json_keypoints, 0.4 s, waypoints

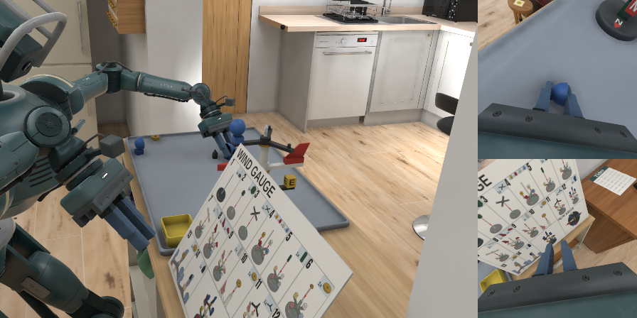R 403 -341 1046, 66 -12 -74, -17 -98 0, 16. L 517 417 860, 49 -46 -74, -69 -73 0, 23. Base. Camera 540 -933 1450, 0 91 -41, 100 2 4
{"right": {"points": [324.0, -326.8, 1134.6, 406.3, -323.2, 1045.5, 400.1, -358.6, 1045.6]}, "left": {"points": [458.2, 472.1, 949.4, 502.2, 401.3, 860.5, 531.5, 432.3, 860.5]}, "base": [0.0, 0.0, 0.000]}

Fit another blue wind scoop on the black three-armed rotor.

{"left": {"points": [458.6, 472.7, 959.5, 510.4, 410.2, 870.5, 524.1, 424.8, 870.6]}}
